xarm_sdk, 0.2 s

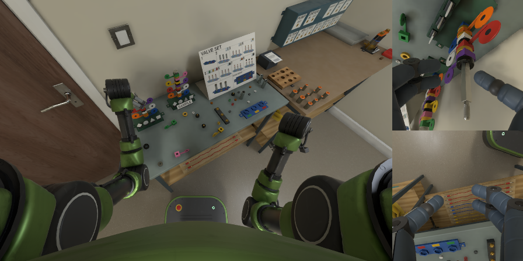R 384 -390 914, 0 0 -100, -38 93 0, 38, tips 0 -28 145, 12 27 147, -12 27 147. L 610 306 950, 33 -18 -93, 47 88 0, 40, tips 0 29 130, 12 -28 131, -12 -28 131. Base. Head 0 60. Camera 100 0 1551, 50 0 -87, 0 -100 0
right.set_servo_cartesian([384.4, -389.8, 914.5, -179.8, -0.1, -157.7])
right.set_gripper_position(256)
right.move_thumb(0.0, -27.9, 145.3)
right.move_index(11.5, 27.1, 147.0)
right.move_middle(-11.5, 27.1, 146.7)
left.set_servo_cartesian([609.8, 305.8, 950.5, 179.8, 22.2, 151.7])
left.set_gripper_position(269)
left.move_thumb(0.0, 29.0, 129.6)
left.move_index(11.5, -28.3, 130.7)
left.move_middle(-11.5, -27.9, 130.9)
base.move(0.0, 0.0, 0.0)
head.move(-0.1, 60.0)

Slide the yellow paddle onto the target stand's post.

right.set_servo_cartesian([384.5, -389.8, 914.5, -179.8, -0.1, -157.7])
right.set_gripper_position(254)
right.move_thumb(0.0, -28.0, 145.3)
right.move_index(11.5, 27.0, 147.0)
right.move_middle(-11.5, 27.2, 146.7)
left.set_servo_cartesian([587.2, 281.5, 948.0, 178.5, 17.0, 160.0])
left.set_gripper_position(272)
left.move_thumb(0.0, 29.2, 129.7)
left.move_index(11.5, -28.4, 130.6)
left.move_middle(-11.5, -27.9, 130.8)
base.move(0.1, -0.2, 0.0)
